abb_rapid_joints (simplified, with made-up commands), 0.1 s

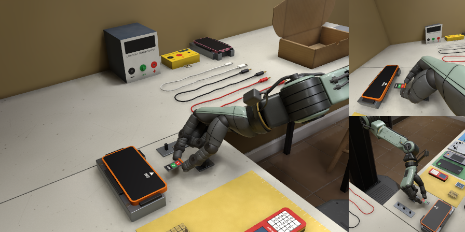R joints 2 3 85 -49 -52 123, 657 -135 35, 73 -1 -69, 0 -100 1, 8, tips 20 37 148, 21 73 150, 8 54 75, -14 51 68. Torso joints 738. Camera 893 336 461, -36 -77 -52, -89 46 -6
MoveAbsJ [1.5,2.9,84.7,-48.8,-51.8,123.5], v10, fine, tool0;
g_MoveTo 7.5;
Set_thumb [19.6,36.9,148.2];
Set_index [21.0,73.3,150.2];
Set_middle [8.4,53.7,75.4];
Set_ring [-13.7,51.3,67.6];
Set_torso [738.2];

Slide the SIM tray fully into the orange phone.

MoveAbsJ [0.4,4.6,81.4,-53.0,-51.5,128.5], v200, fine, tool0;
g_MoveTo 0.0;
Set_thumb [20.3,45.1,145.9];
Set_index [22.8,65.3,147.7];
Set_middle [8.4,53.7,75.2];
Set_ring [-13.6,50.5,68.1];
